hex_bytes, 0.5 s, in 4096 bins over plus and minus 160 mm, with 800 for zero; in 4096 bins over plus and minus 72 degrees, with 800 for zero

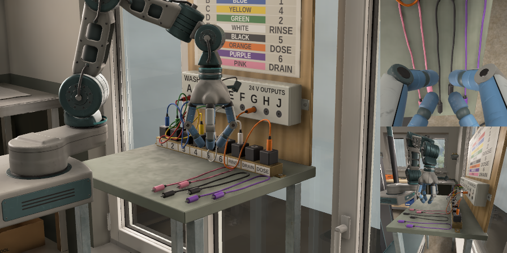R 43 408 1568, -1 100 -8, -5 -8 -100, 27, tips 0 -23 158, 23 0 157, 0 23 158, -23 0 158. Base. Camera 523, -1 23 97, 100 2 0

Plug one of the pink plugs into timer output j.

5048E1B075B35867A1D46800800800800800800800800800800800800800800800
